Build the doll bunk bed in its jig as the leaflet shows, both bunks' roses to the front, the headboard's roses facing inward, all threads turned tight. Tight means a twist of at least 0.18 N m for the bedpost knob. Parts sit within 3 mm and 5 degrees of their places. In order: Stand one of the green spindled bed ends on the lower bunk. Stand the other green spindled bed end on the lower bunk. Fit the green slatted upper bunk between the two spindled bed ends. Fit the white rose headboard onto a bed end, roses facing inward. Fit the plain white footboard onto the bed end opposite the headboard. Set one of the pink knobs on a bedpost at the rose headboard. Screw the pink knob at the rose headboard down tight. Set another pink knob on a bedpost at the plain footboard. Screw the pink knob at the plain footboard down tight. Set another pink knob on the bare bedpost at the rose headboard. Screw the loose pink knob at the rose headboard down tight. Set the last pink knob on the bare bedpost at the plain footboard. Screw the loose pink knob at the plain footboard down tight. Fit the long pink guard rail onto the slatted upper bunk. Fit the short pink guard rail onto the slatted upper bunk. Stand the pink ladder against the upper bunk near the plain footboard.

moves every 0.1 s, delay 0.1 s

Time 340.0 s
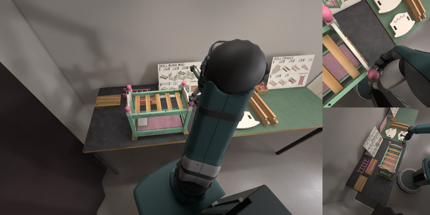C550 R546637377442580483577560523022t511528623i521565624m504564624e534532303

R501500500500507500500
R501500500500513500500
R501499500500516500500t509522493
R501499500500516500500
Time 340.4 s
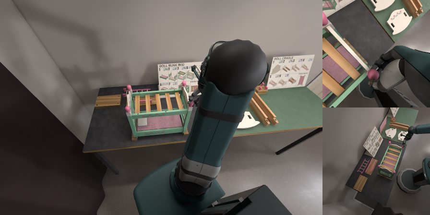C550 R545637377441580489578560515022t511528624i521565624m504564624e534532302

R501500500500511500500
R501500500
hold
hold
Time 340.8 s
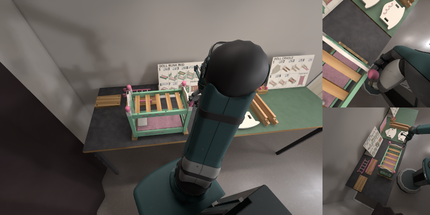C550 R546637377440580498580560503022t511528624i521565624m504564624e533532301

R501500500500507500500t510523493i499489497
R501500500500513500500
R501500500499516500500
R501500500499516500500
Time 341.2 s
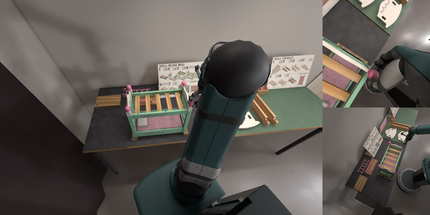C550 R546637377440580504580560496022t511528624i521565625m504564624e533532300

R501500500500510500500
R501500500500504500500t512523493
hold
hold
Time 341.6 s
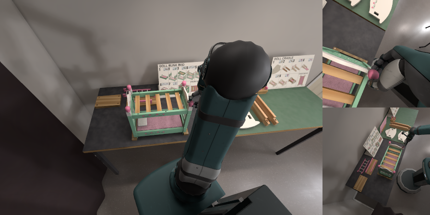C550 R546637377441580512578560485022t512528624i521565625m504564624e533531299

R501500501500507500500
R501500500500514500500
R500499499500516500500t500520493
R499500498500514500500t494513496i500491497
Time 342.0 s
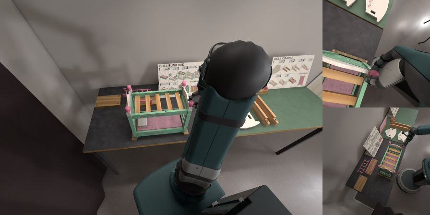C550 R546637377443580518576560477017t524533623i521564625m503564624e532531298

R499500498500509500500t491505499i500494498m501494498
Rt492507497m501495498
Rt493510496i500495498
Rt494511495m501494497
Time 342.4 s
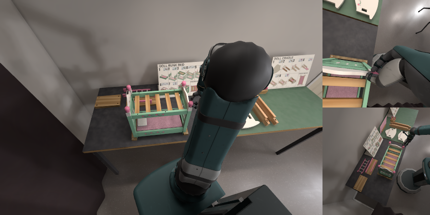C550 R546637377446580526572560466009t524538622i521559623m503565625e532531297

Rt495510497
Rt493502499i500501500m501497498
Rt492489502i500510502m501503500
Rt491480504i500515503m500508501
Rt491479504i500514503m500508501
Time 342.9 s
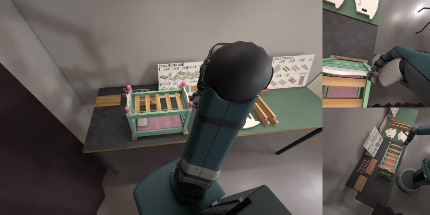C550 R546637377446580526572560466016t522536622i521564624m504568625e532531297

Rt492484501i500507501
Rt498494500
Rt500499500
Rt501502500
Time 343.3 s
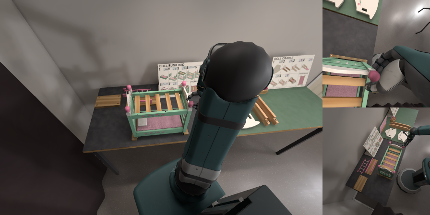C550 R546637377446580526572560467041t514518624i521574625m504573625e532531297

Rm500503501
Rm500504501
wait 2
R499500499500497500500t501503500i500498500m500501500
R499499498499493500500t501510499i500494499m500498500
R499498500499482500500t502518497i499489498m500494499
R500497503500470500500t502522494i499486496m500491498
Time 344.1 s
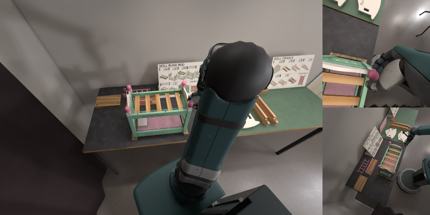C550 R546637376444580521575560472031t515525624i521570625m504572625e532531297

R501498505500458500500t499495501i500503501m500500501
R500499506500450500500t498491501m500503501
R498500506500446500500t498489502i501505502
R497500505500448500500t499495501i500502500
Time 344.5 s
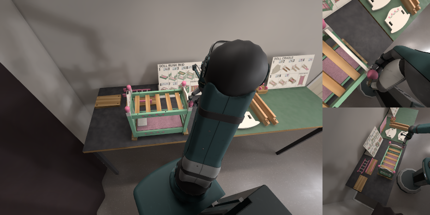C550 R545636377442580484577560521032t515524624i521570625m504570625e533532301

R499500503500467500500t500499500
R500500501501487500500t500502500i500499500
hold
hold
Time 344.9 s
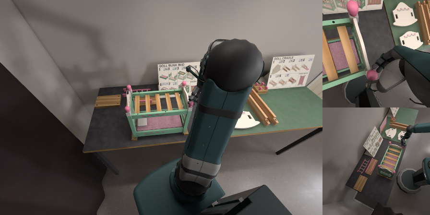C550 R545636377453580463563560550035t515522625i521571626m504571625e534533305

R499502500500501500500t500506500i500494500m500495500
R499503499500502500500i500494500
R500503499500503500500t500506500i500493500m500495500
R501502499500506500500t500500499i500498500m500495500
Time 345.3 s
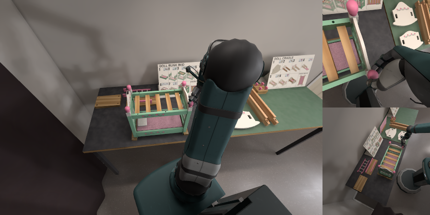C550 R545637377452580463563560549027t515526625i521567626m504567625e534533305

R501502498500514500500t500500499i500499499m500495500
R501501497500523500500t501507498i500494498m500499499
R501500497500527500500t502517496i499489497m500498498
R501500497500527500500t503524494i499485496m500494497
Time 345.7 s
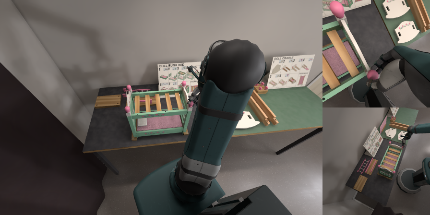C550 R545637377445580476573560532025t514525624i522564625m504566625e534533303

R501500497500527500500t503520495i499488497m500494498
R501500496499528500500t506522494i499487496m500492498
R500500495499528500500t508524493i499486495m500491497
R499501495499526500500t508525492m500490497
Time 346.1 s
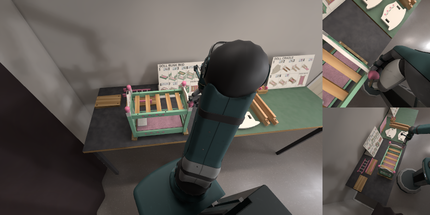C550 R546637377440580500580560501023t511527624i522562626m504566625e533532300

R499500496499517500500i498486495
hold
hold
Rt510524493
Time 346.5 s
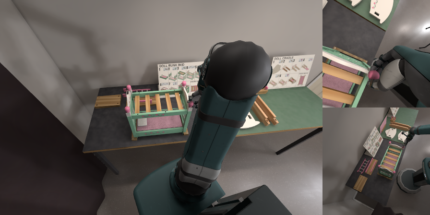C550 R546637376441580511579560486023t511527624i523563626m504567625e532531298

Rt508519495i498489496m501492497
Rt503506499i499496499m500497499
Rt500499500i500501500m500501500
R500501499500500500500t500497500i500502500m500504500
Rt499495499i500504499m500506500
R500500500t502493500i499510499m500506500
Rt503495500i499508500
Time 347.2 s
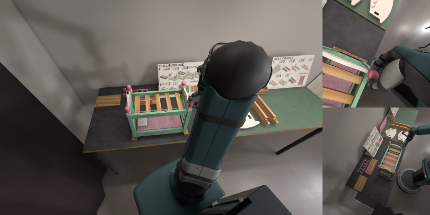C550 R546637376441580511579560485030t511524624i523566626m504570625e532531299

Rt503498500
hold
Rm501503501
Rt501501501i500499500
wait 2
R499487501
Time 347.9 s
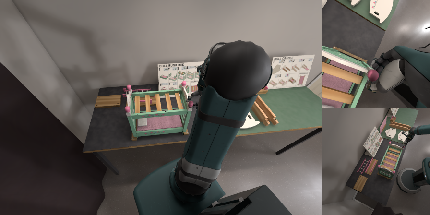C550 R546637376441580511579560485038t515520625i522573626m504573625e532531299

R496473501500499500500
R487470500501497500500m500499500
R475476500501494500500
R459485502500489500500m500495499
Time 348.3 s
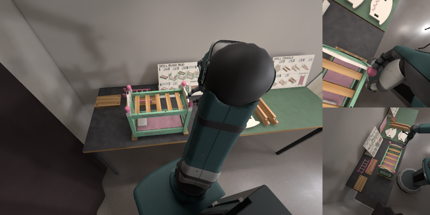C550 R543629376441580511579560487041t515521625i522575626m504578626e531530294

R446494503499484500500
R444501502499483500500i499500500m500499500
R448505501500484500500
R459506501500487500500
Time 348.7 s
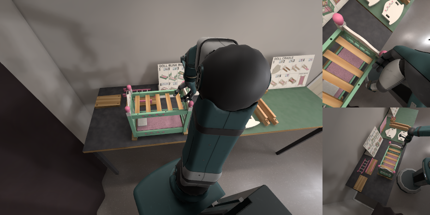C550 R524625377440580498580560502038t515521625i521573626m504573625e527530292

R471505501500491500500
R485503501
R495501500500499500500
hold
